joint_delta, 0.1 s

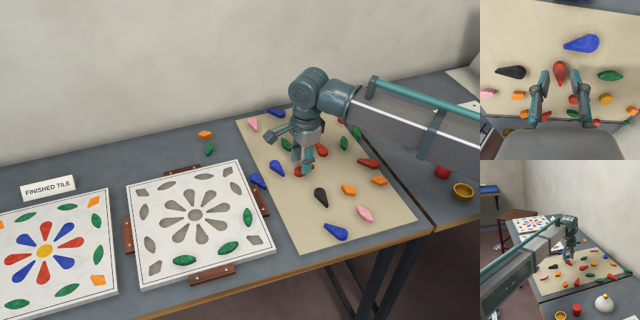R joints -28 92 98 135 0 -92 -60, 661 327 47, 0 0 -100, 100 -3 0, 38. Torso joints 557. Base. Camera 69 776 780, 65 -30 -70, -46 -89 -4

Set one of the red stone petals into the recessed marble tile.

R499487500500500513505500
